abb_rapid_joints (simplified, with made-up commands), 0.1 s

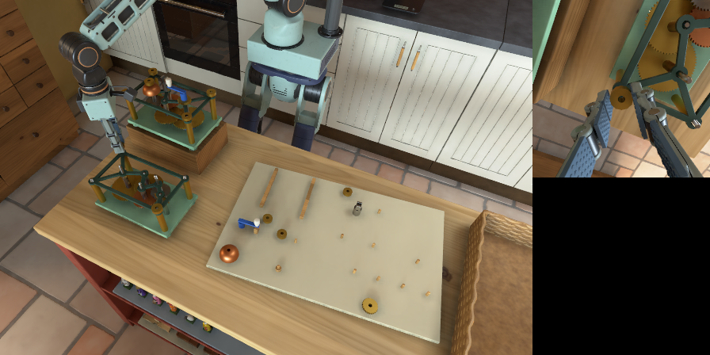R joints 24 56 8 57 -7 68 -147, 643 -229 973, 1 0 -100, 77 64 0, 26. Torso joints 402. Base. Camera 1120 446 1703, -58 -26 -77, -43 90 1
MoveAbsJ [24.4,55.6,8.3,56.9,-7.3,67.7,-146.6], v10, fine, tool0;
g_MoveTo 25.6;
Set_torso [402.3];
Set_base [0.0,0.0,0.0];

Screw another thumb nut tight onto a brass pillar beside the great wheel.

MoveAbsJ [24.5,56.0,8.3,57.4,-7.4,66.8,-146.5], v50, fine, tool0;
g_MoveTo 1.1;
